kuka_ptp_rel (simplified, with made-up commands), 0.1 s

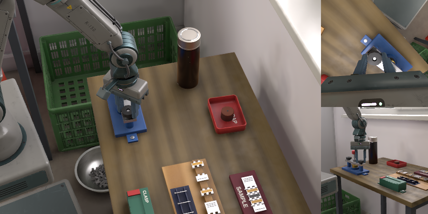R joints 5 16 -5 132 3 32 -48, 415 -65 80, 0 0 -100, -58 81 0, 35. Torso joints 430. Base. Camera 103 -978 1180, 27 60 -75, 90 -43 -2

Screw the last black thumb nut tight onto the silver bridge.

PTP_REL {A1 -2.41, A2 0.12, A3 -2.69, A4 0.02, A5 1.47, A6 0.07, A7 11.40}
GRIP(25.2)
